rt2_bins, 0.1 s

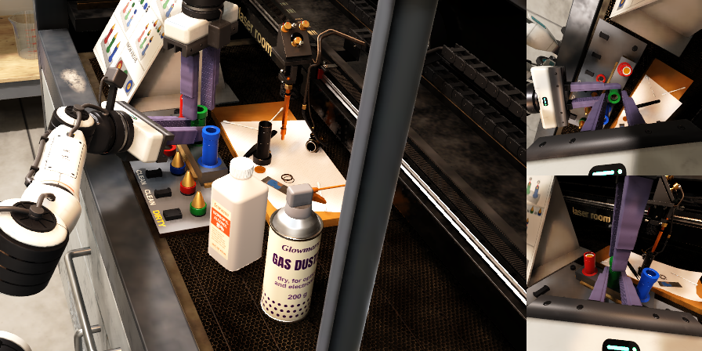R 476 297 57, 66 68 -32, 72 -70 0, 24. L 474 296 103, 0 0 -100, 55 83 0, 36. Base. Camera 559 -793 726, 2 82 -57, 100 3 8

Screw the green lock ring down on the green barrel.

0 128 128 128 128 128 128 234 127 128 128 128 128 173 184 128 128 128
